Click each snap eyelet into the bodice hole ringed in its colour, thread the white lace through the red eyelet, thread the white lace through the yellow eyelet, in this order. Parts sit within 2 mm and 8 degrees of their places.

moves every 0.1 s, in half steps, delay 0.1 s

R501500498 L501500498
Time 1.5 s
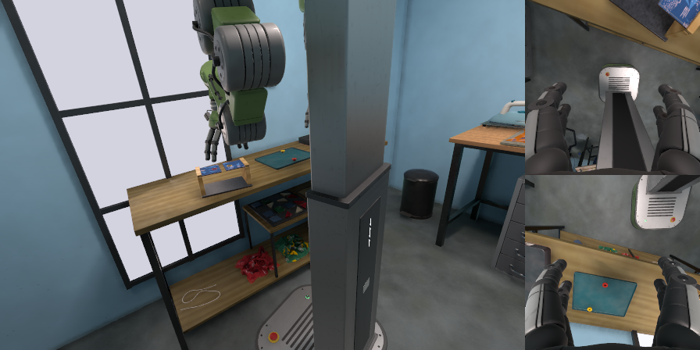C522 R562561546500600500431500428126t518426647i518574647m482574647r482426647e551526475 L462561463500600500569500572126t518574647i518426647m482426647r482574647e485525395

B500498499
B499491496
R500498500 L500498500 B497483492
B495474488
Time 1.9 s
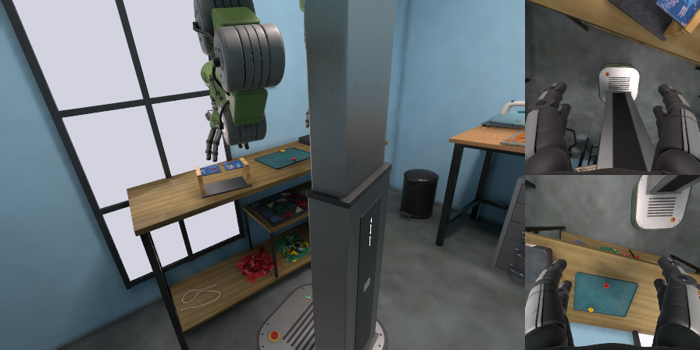C522 R563561546500600500430500428126t518426647i518574647m482574647r482426647e552526476 L463561465500600500570500572126t518574647i518426647m482426647r482574647e486525396

B494466484
B493458480
B492452477
B491448475
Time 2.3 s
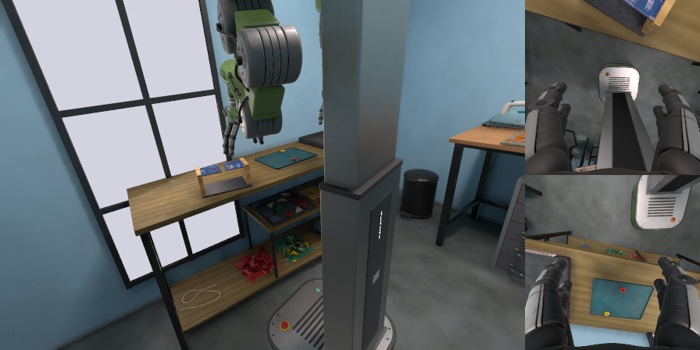C522 R587561556500600500426500433126t518426647i518574647m482574647r482426647e571526486 L482561480500600500574500567126t518574647i518426647m482426647r482574647e500525411

R503500499 B490445474
B489442472
B489440471
B489440471
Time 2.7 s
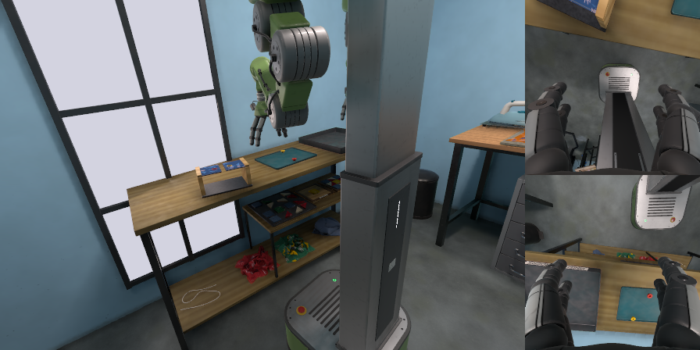C522 R619561565500600500421500439126t518426647i518574647m482574647r482426647e597526497 L507561499500600500579500561126t518574647i518426647m482426647r482574647e520525428

B490440472
B490443473
B491446474
B491451477
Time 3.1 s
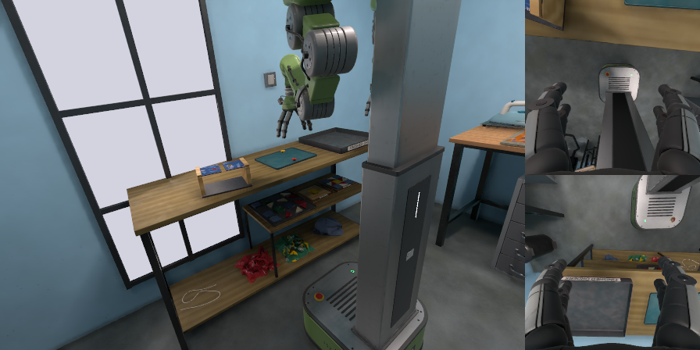C522 R652561572500600500416500446126t518426647i518574647m482574647r482426647e624526506 L535561516500600500584500554126t518574647i518426647m482426647r482574647e541525443

B493457480
B494464483
B495471486
B496479490
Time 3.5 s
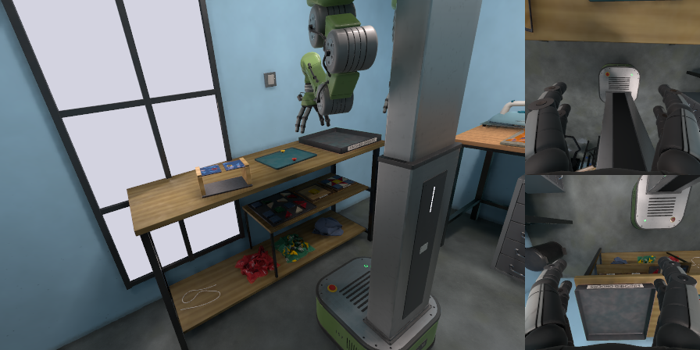C522 R671561575500600500413500450126t518426647i518574647m482574647r482426647e638526509 L552561524500600500587500550126t518574647i518426647m482426647r482574647e553525451

B498488494
hold
hold
B500500500
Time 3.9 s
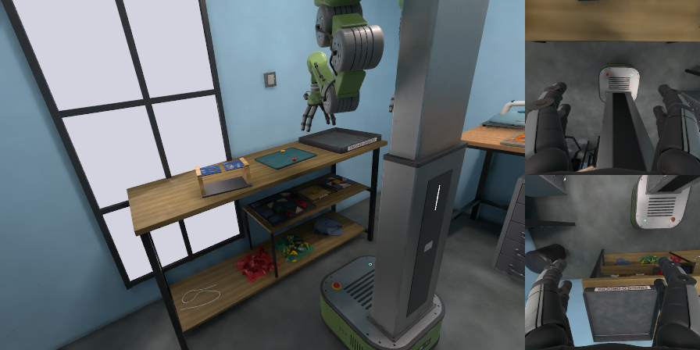C522 R677561575500600500413500452126t518426647i518574647m482574647r482426647e645526511 L557561526500600500588500548126t518574647i518426647m482426647r482574647e558525454

hold
Le500492498
R508502502t500503500i500498500m500498500r500502500 L504498501t500497500i500503500m500503500r500497500
R515510505498500500500t500508500i500492500m500492500r500508500 L491498504501498506500t500492500i500509500m500509500r500491500
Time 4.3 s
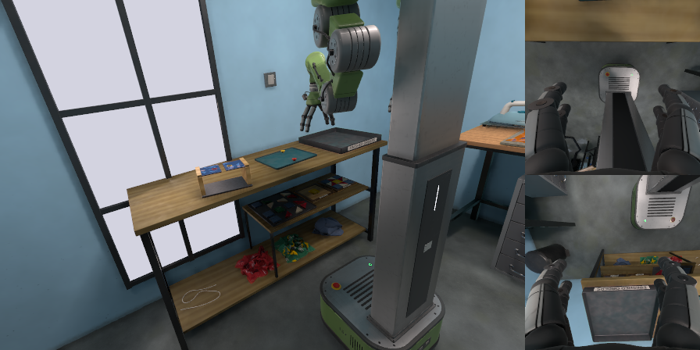C522 R676561575500600500413500452126t518426647i518574647m482574647r482426647e645526511 L557561526500600500588500548126t518574647i518426647m482426647r482574647e558524454

R527522510495502497500t500512500i500488500m500488500r500512500 L476498509504496511500t500488500i500512500m500512500r500488500
R546532516489504494500t500510500i500489500m500489500r500511500 L455496517508492518500t500490500i500511500m500511500r500489500
R565540520488506489500t500508500i500489500m500489500r500511500 L440494522511488525500t500492500i500511500m500511500r500489500
R584540518487508483500t500505500i500489500m500489500r500511500e529514547 L431490526512486531500t500494500i500511500m500511500r500489500
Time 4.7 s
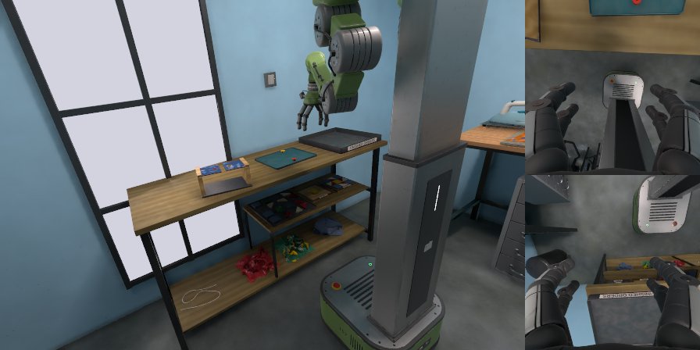C522 R687568579504600493411500454103t518440647i518559647m482559647r482441647e650529519 L547560530487599505584509554102t518560647i518441647m482441647r482559647e559525456

R598532513486508479500t500505500i500489500m500489500r500511500 L430486530513486534500t500495500i500511500m500511500r500489500
R604520502489508475500t500506500i500489500m500489500r500511500 L430480532515486534500t500494500i500511500m500511500r500489500e499510514
R606506492492508472500t500507500i500489500m500489500r500511500 L430474532518488532500t500493500i500511500m500511500r500489500
R605496479495508468500t500508500i500489500m500489500r500511500 L428470530518488532500t500492500i500511500m500511500r500489500
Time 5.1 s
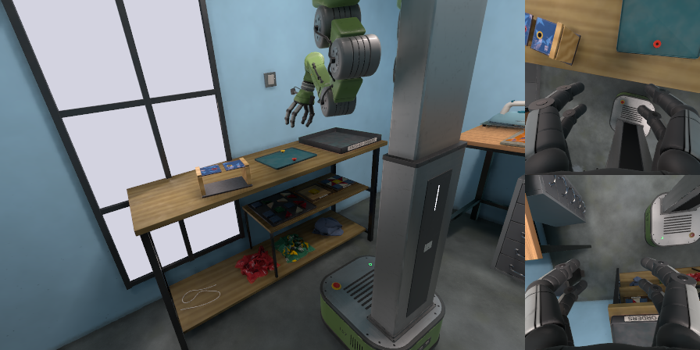C522 R706573580517597484409509458084t518447647i518547647m482547647r482453647e655530526 L534557537466593511576520562084t518553647i518453647m482453647r482547647e559527458

R604486473497508465500t500508500i500489500m500489500r500511500 L430466530520488533500t500491500i500512500m500512500r500488500
R601478468498508463500t500509500i500488500m500488500r500512500 L434464531522490533500t500491500i500512500m500512500r500488500
R597472466500506463500t500509500i500488500m500488500r500512500 L436458533523490534500t500491500i500512500m500512500r500488500
R596468463500506463500t500509500i500487500m500487500r500513500 L440452534524492532500t500491500i500505500m500505500r500495500
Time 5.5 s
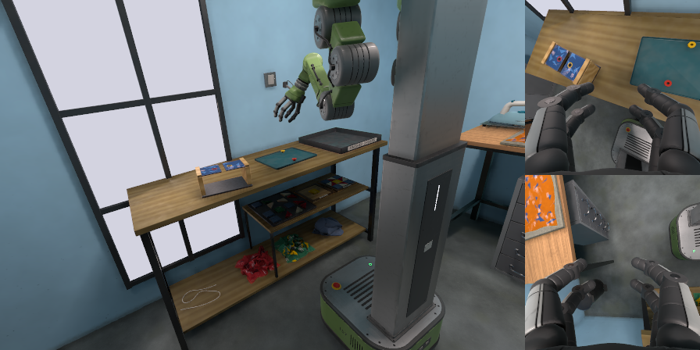C522 R732569574541589479413532464057t518459647i518532647m482532647r482468647e660535529 L516548545441578521563527573056t518541647i518469647m482469647r482531647e558532463

R594464461500506463500t500512499i500488499m500488499r500512499 L445450535524494532500t500488500i500505500m500505500r500495500
R586462463501506465500t500512499i500494499m500494499r500506499 L450446534524494532500t500492500i500501500m500501500r500499500
R573464466500504469500t500512500i500495500m500495500r500505500e504502493 L452442535526496530500t500491498i500516496m500516496r500484496
R554472475501502476500t500508500i500499500m500499500r500501500e502502492 L456438536529498529500t500497500i500501500m500501500r500499500e499508506
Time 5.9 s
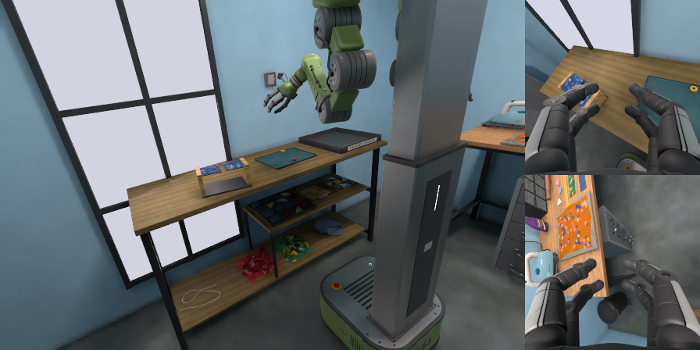C522 R751562566560577477421552467032t518473646i518521646m482521646r482479646e662536528 L505536554425559530553527580037t518529647i518475646m482475646r482525646e558535467

R535482481502502482500t500507498i500485496m500485496r500515496 L460436534529500529500t500493499i500508498m500508498r500492498
R517488489t500502500i500499500m500499500r500501500 L466434536527502528500t500499500i500494501m500494501r500506501
Rt500503500i500496499m500496499r500504499 L472432537529504529500
Rt500514496i500485494m500485494r500515494 L476430538529506529500
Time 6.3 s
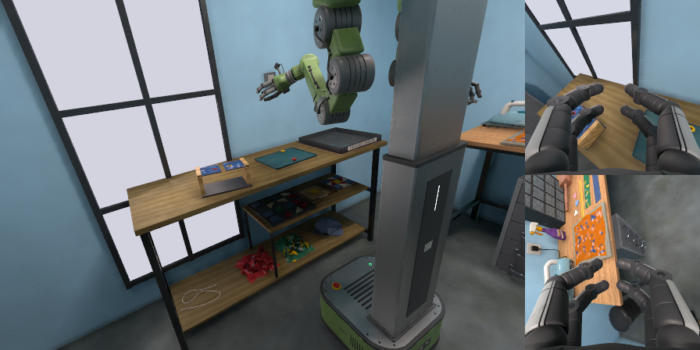C522 R756559564565572477425558468020t518479646i518515646m482515646r482485646e663537527 L497521562415535540549520585033t518525646i518476646m482476646r482524646e557537470

R498498498t500502501i500504501m500504501r500496501 L482430537529508529500
L488430536527510526500
L494428536528512524500
L500428537528516524500
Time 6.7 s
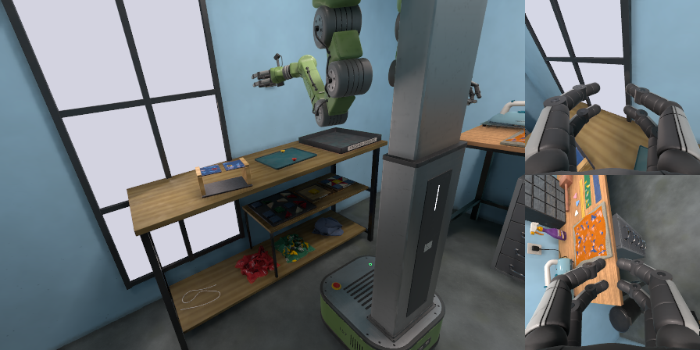C522 R756559564566572477425558468020t518482647i518517646m482517646r482483646e662537527 L494504572414509551551512585036t518526646i518474646m482474646r482526646e557539474

Rt500499500 L506430538525518526500
L514432538526520524500
L519434537524522523500
L525438538522524523500
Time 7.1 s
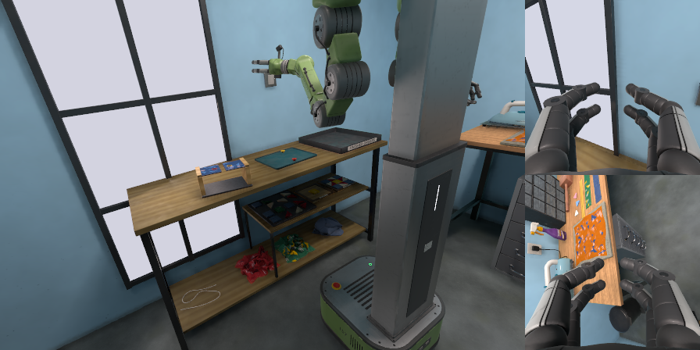C522 R756559564566572477425558468022t518481647i518519646m482519646r482481646e662537527 L497489581423484562561507579036t518526646i518474646m482474646r482526646e556540478

L531442537520526521500
L537446537518528520500
L542450535516530520500
L545456536512534519500
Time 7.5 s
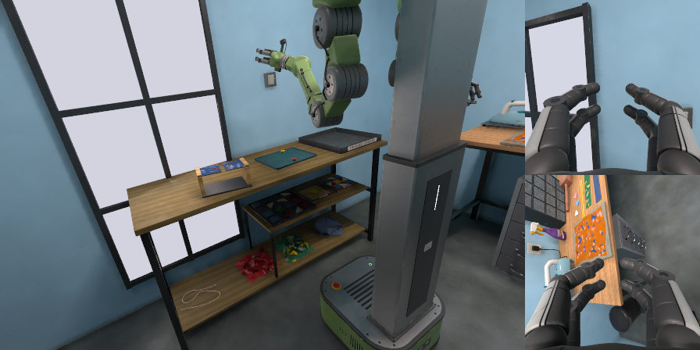C522 R756559564566572477425558468022t518481647i518519646m482519646r482481646e662537527 L506476590440464572575507566036t518526646i518474646m482474646r482526646e555540481

L549464537508534518500
L554472536506536518500
L556478533505536515500
L551486527501532513500
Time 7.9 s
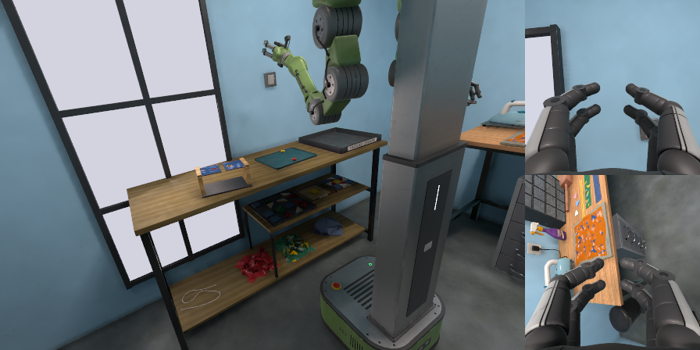C522 R756559564566572477425558468022t518481647i518519646m482519646r482481646e662537527 L518470599465454582588515545036t518526646i518474646m482474646r482526646e554537482

L546494522497528512500
L539496517498526510500
L529498508499520506500
L523502507497514503500
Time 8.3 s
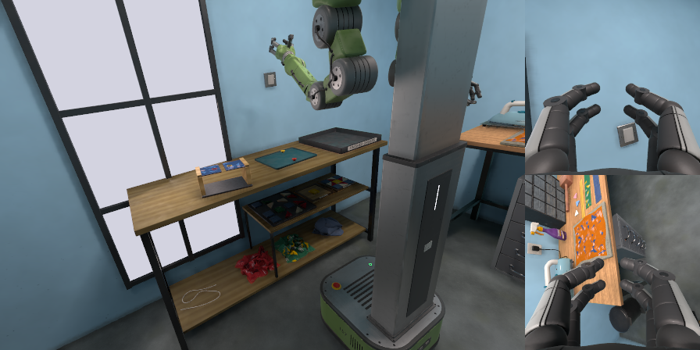C522 R756559564566572477425558468022t518481647i518519646m482519646r482481646e662537527 L527469604483453587593521529036t518526646i518474646m482474646r482526646e554522478

L521506509495512505500
L517506508493512505500
L515504507493512503500
L517502506495512503500
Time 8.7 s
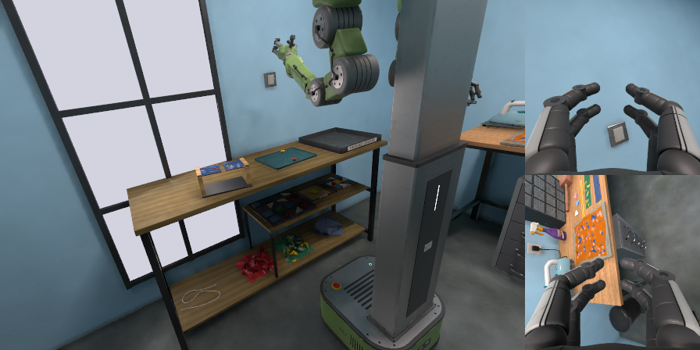C522 R756559564566572477425558468022t518481647i518519646m482519646r482481646e662537527 L532470607492456590595525520036t518526646i518474646m482474646r482526646e554521479

L531510509493520505500
L544520515486528507500
L547532518482530508500
L546538516478530508500
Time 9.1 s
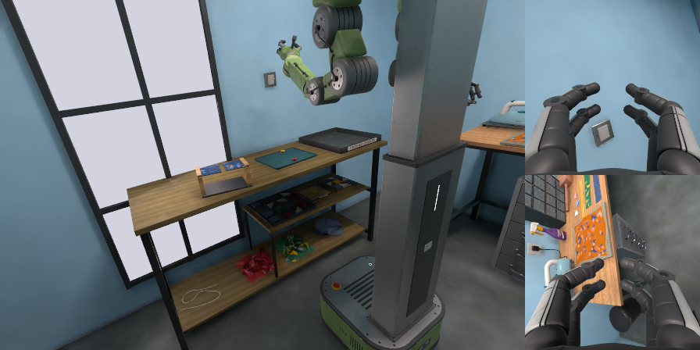C522 R756559564566572477425558468022t518481647i518519646m482519646r482481646e662537527 L541475610511465593595530501036t518526646i518474646m482474646r482526646e553520481

L543546511474530507500
Re500498500 L539548508472528506500e492500517
Re500496500 L532554505470524508500e492504517
L526556502468522507500
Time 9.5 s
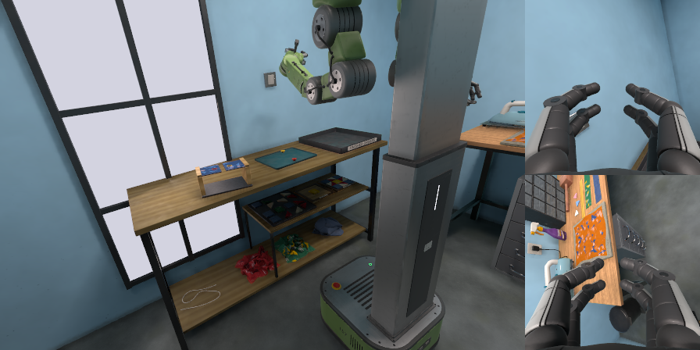C522 R756559564566572477425558468022t518481647i518519646m482519646r482481646e662537527 L551487613531485594591533475036t518526646i518474646m482474646r482526646e552520484

L519558496468520505500
L516560493466516505500
L510562490464514507500
L503564486463512509500
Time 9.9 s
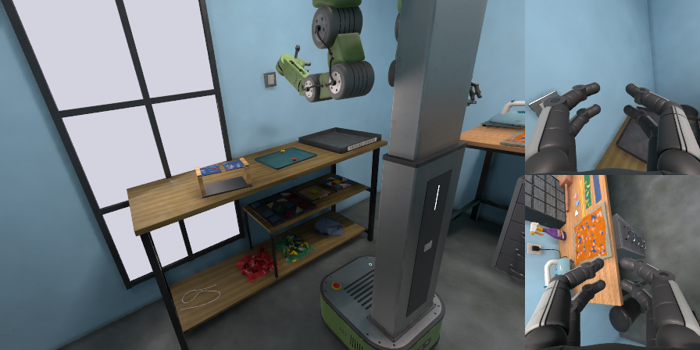C522 R756559564566572477425558468022t518481647i518519646m482519646r482481646e662537527 L554499613542507591586529458036t518526646i518474646m482474646r482526646e551518486

L496564483463508509500
L492562480462506506500
L487560477462504506500
L481558473463502509500
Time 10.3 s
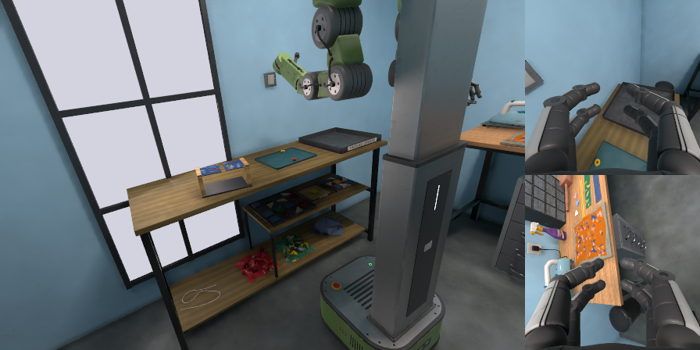C522 R756559564566572477425558468022t518481647i518519646m482519646r482481646e662537527 L553516609546537581582518445036t518526646i518474646m482474646r482526646e549515488

L476558470461500510500
L472556469461498510500
L468552467463496511500
L465550464463494511500
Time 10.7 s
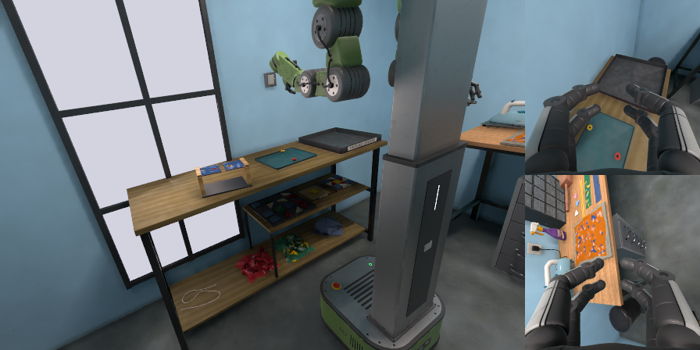C522 R756559564566572477425558468022t518481647i518519646m482519646r482481646e662537527 L547529602541561567582508443036t518526646i518474646m482474646r482526646e547513491

L461550461465492511500
L458552458465490511500
L464562466471492510500
L476574477480496508500
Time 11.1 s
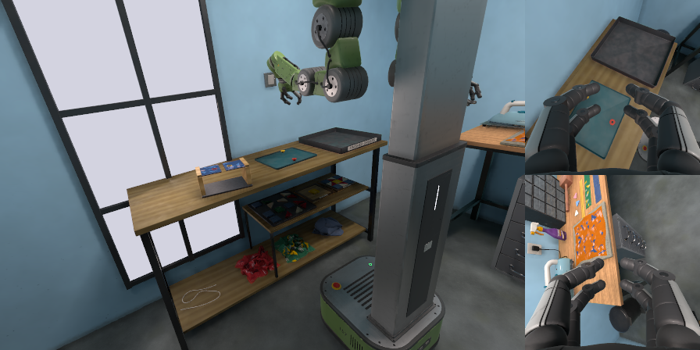C522 R756559564566572477425558468022t518481647i518519646m482519646r482481646e662537527 L539542594532579552585501447036t518526646i518474646m482474646r482526646e546512492

L487566485489498504500
L495548493
L499524496
hold
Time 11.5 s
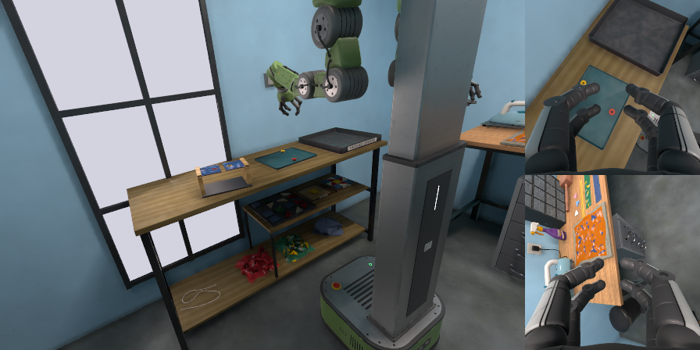C522 R756559564566572477425558468022t518481647i518519646m482519646r482481646e662537527 L537553593530582549585499448036t518526646i518474646m482474646r482526646e546515492

hold
L500498498
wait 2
R499496496 L499498496
hold
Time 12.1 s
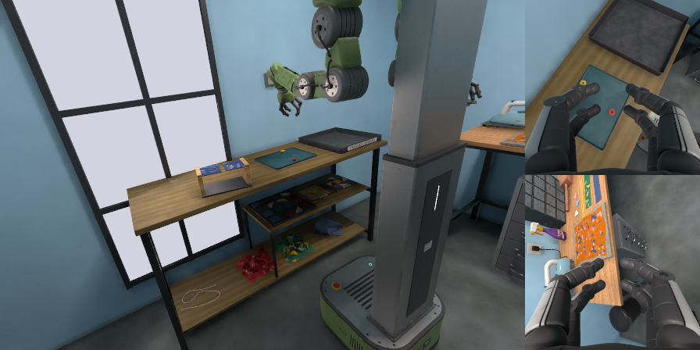C522 R756559564566572477425558468022t518481647i518519646m482519646r482481646e662537527 L537553593530582549585499448036t518526646i518474646m482474646r482526646e546515492

R499498496
hold
hold
R499500496 L498500498
R499506496e500508500 L498508498e500508500
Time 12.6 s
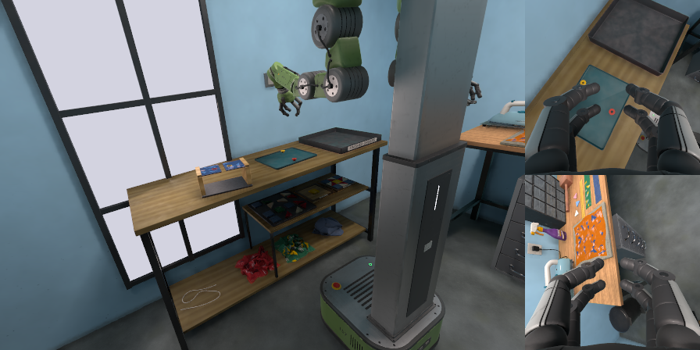C522 R756559564566572477425558468022t518481647i518519646m482519646r482481646e662537527 L537553593530582549585499448036t518526646i518474646m482474646r482526646e546516491

R498516498e500520500 L498518498e500520500
R498528498e500530502 L501528496e500530500
R500538498e500538500 L500536498e500538500
R500546498e500544500 L500546498e500544500
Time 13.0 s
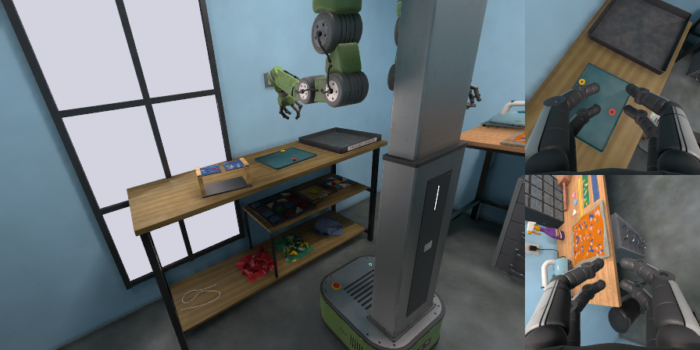C522 R756564564566572477425558468022t518481647i518519646m482519646r482481646e662541527 L537558592530582549585499448036t518526646i518474646m482474646r482526646e546519491

R498550498e498546500 L498552498e500548500
R498548498e498546500 L499550496e500546500
R499542496e500544500 L499542496e500544500
R499542496e500544500 L499542496e500544500
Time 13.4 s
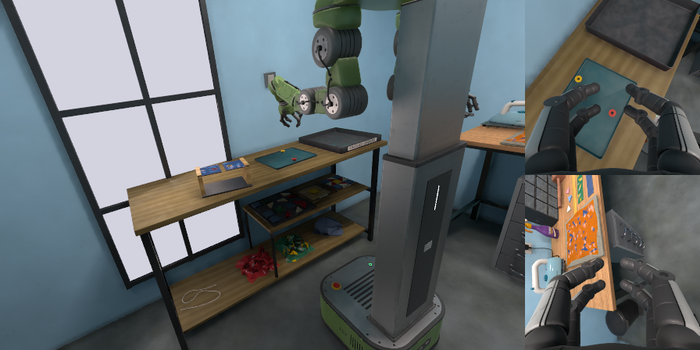C522 R756576564566572477425558468022t518481647i518519646m482519646r482481646e662553527 L537570593530582549585499448036t518526646i518474646m482474646r482526646e546532491

R498544498e500544500 L498544498e500544500
R500542498e500544500 L500544498e500544502
R500540498e500544500 L500542498e500544500
R498542498e500544500 L498540498e500544500
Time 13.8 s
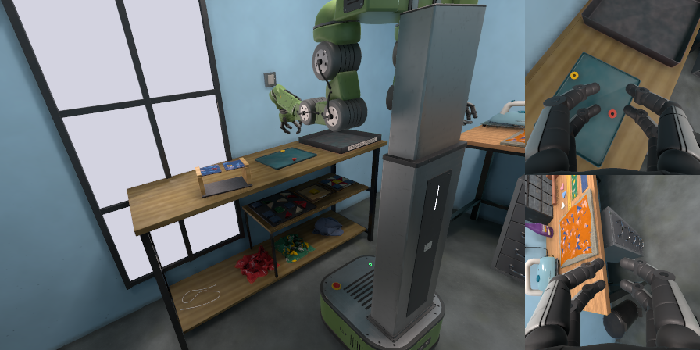C522 R756586564566572477425558468022t518481647i518519646m482519646r482481646e662562527 L537580593530582549585499448036t518526646i518474646m482474646r482526646e546541491

R498540498e500544500 L498540498e500544500
R498542498e500544500 L498542498e500544500
R500540498e500544500 L501542496e500544500
R500540498e500542500 L501540496e500542500
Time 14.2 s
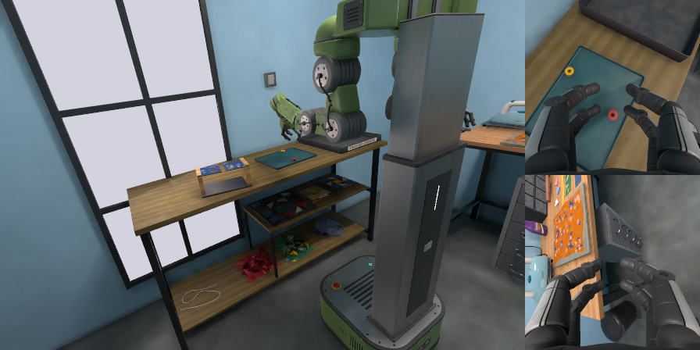C522 R756594564566572477425558468022t518481647i518519646m482519646r482481646e662570527 L537588593530582549585499448036t518526646i518474646m482474646r482526646e546549491

R499540496e500542500 L498540498e500542500
R499542496e500542500 L498540498e500542502
R498540498e500542500 L498540498e500542500
R498534498e502540502 L500536498e500540500
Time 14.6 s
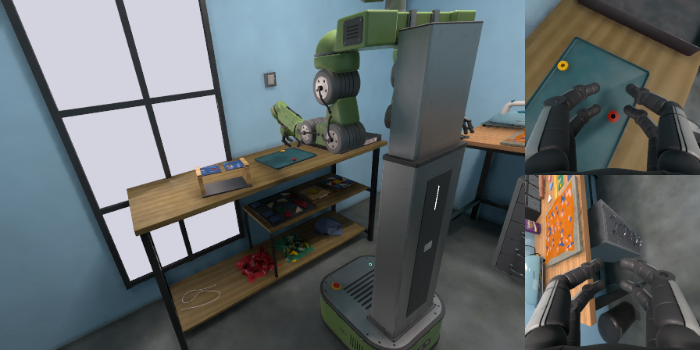C522 R756605564566572477425558468022t518481647i518519646m482519646r482481646e662581527 L537599592530582549585499448036t518526646i518474646m482474646r482526646e546560491

R500526498e502538502 L500528498e500536502
R500518498e502526502 L498516498e500524502
L498506498
hold
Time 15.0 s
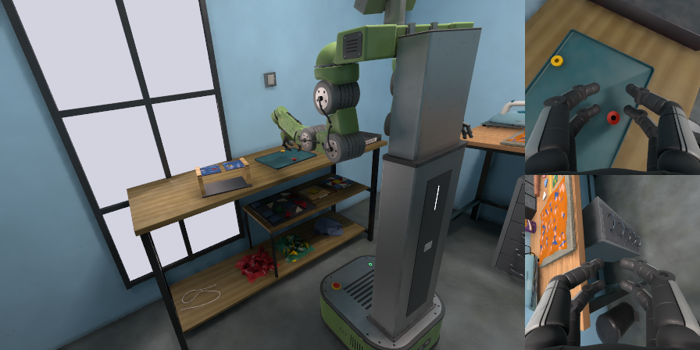C522 R756609564566572477425558468022t518481647i518519646m482519646r482481646e662587527 L537603593530582549585499448036t518526646i518474646m482474646r482526646e546565491

hold
hold
L497510493
Re500498500 L497522487e502520490
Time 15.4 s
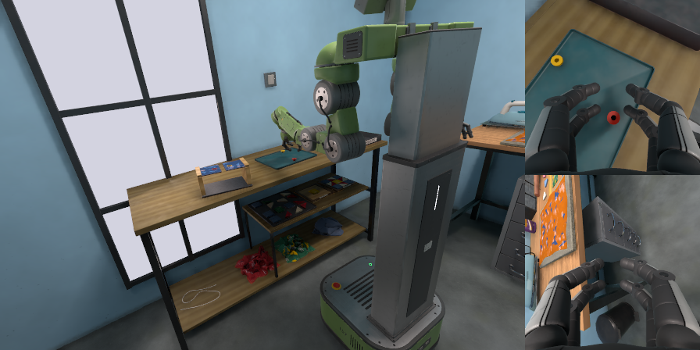C522 R756609564566572477425558468022t518481647i518519646m482519646r482481646e662587527 L537603592530582549585500448036t518526646i518474646m482474646r482526646e546565491

Re500496500 L494532480e503532486
Re500496500 L494538478e503536484
L496538483
L496532489
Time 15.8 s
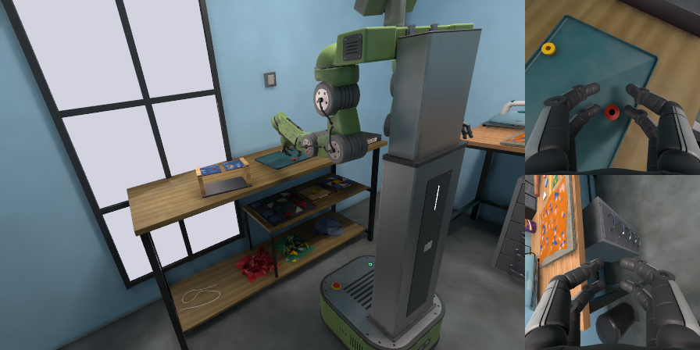C522 R756609564566572477425558468022t518481647i518519646m482519646r482481646e662586527 L536611589530582549585499448036t518526646i518474646m482474646r482526646e547571489

L497526493
L499522496
hold
Lm500499501
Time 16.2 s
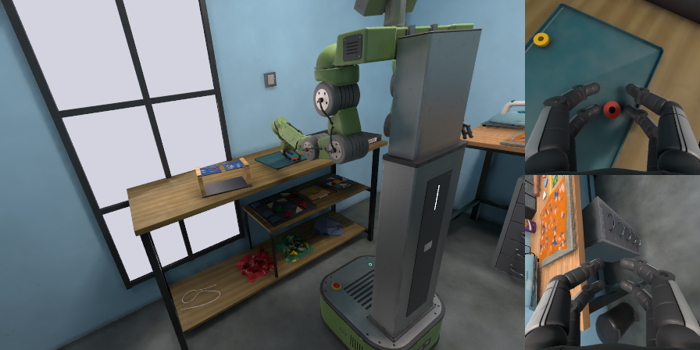C522 R756609564566572477425558468022t518481647i518519646m482519646r482481646e662586527 L536615588530582549585500448036t518526646i518474646m482474646r482526646e547574487

hold
Lm500499501
Lt500498501i500502501m500501501r500499501
L499504496t500493501i500508501m500507501r500493501
L501498496t500499500i500502500m500502500r500498500
L500498498t500495498i500509497m500510497r500491497
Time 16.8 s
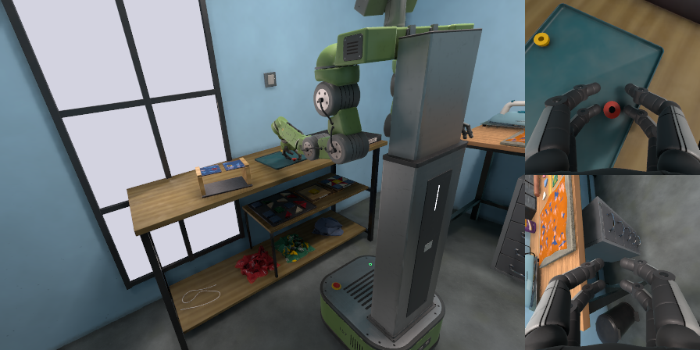C522 R756609564566572477425558468022t518481647i518519646m482519646r482481646e662586527 L536615588530582549585500448028t518522647i518478647m482477647r482524647e547573487

L500498498500500500500t500491497i500514496m500515496r500486496
Lt500489497i500514496m500514496r500486496
Lt500493498
hold
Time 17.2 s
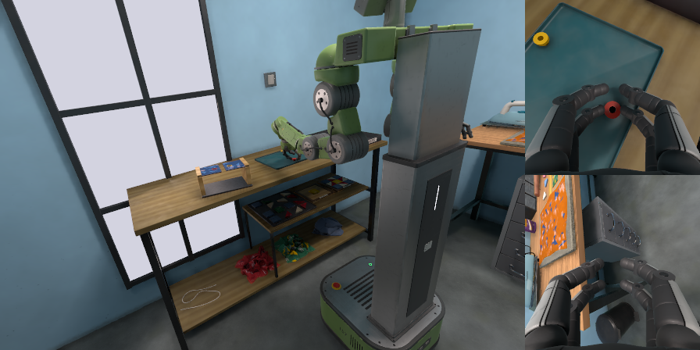C522 R756609564566572477425558468022t518481647i518519646m482519646r482481646e662586527 L536615588530582549585500448006t518513644i518491643m482482646r482519645e547573487

Li500501499
L498498498
L498484498
L495468497500498500500
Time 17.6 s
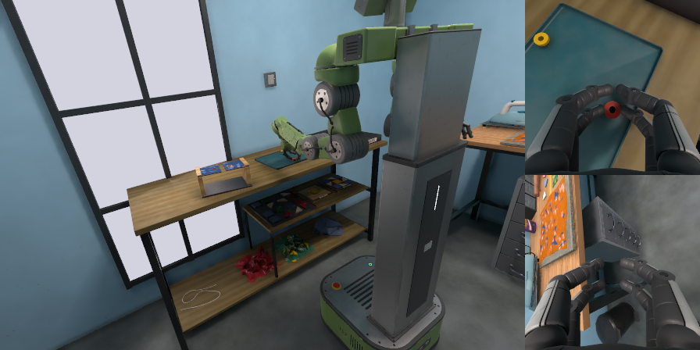C522 R756609564566572477425558468022t518481647i518519646m482519646r482481646e662586527 L536613588530582549585500448002t518511643i518493642m482482646r482519645e547573487

L478454487500492500500
L456450474500486500500
L435452461500478500500
L420458454500474500500
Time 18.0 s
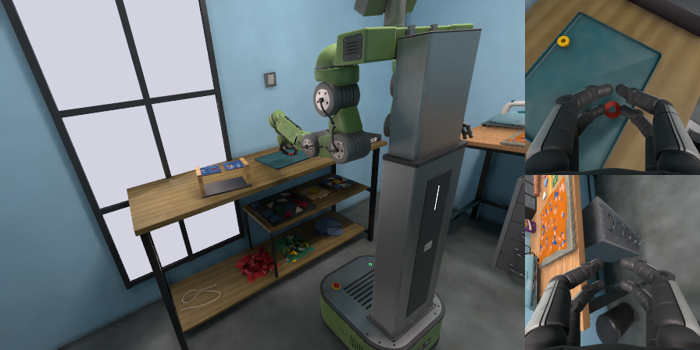C522 R756609564566572477425558468022t518481647i518519646m482519646r482481646e662586527 L529605585526582551589500455002t518511643i518493642m482482646r482519645e547570486

L414462451500472500500
L412464453500470500500
L412464453500470502500
L414464453500470502500
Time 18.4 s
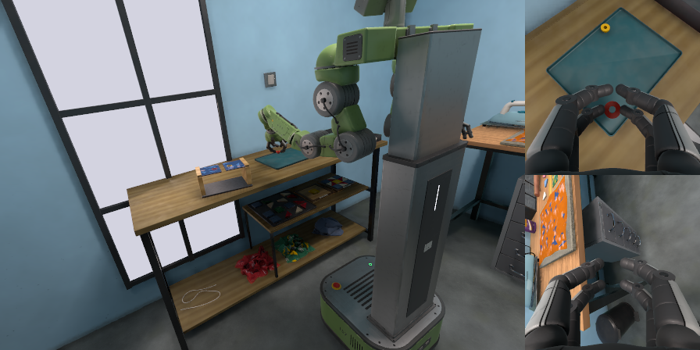C522 R756609564566572477425558468022t518481647i518519646m482519646r482481646e662586527 L508595573513582556598500478002t518511643i518493642m482482646r482519645e544569480

L414462453500470500500
L414462451500470500500
L414464451498472502500
L412464453500472502500
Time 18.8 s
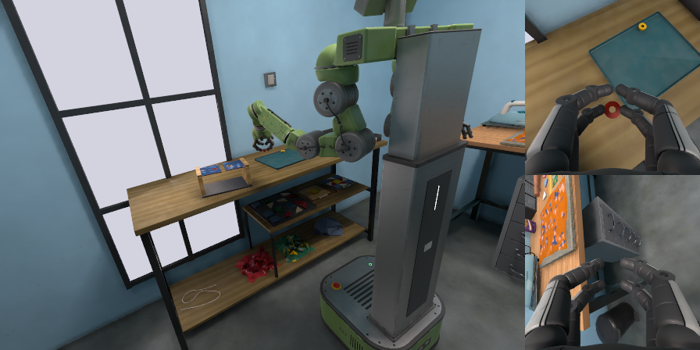C522 R756609564566572477425558468022t518481647i518519646m482519646r482481646e662586527 L488587563500582557600500500002t518511643i518493642m482482646r482519645e540568480

L410470452500474500500
L410476450500478500500
L410480450500480502500
L409486448500484502500
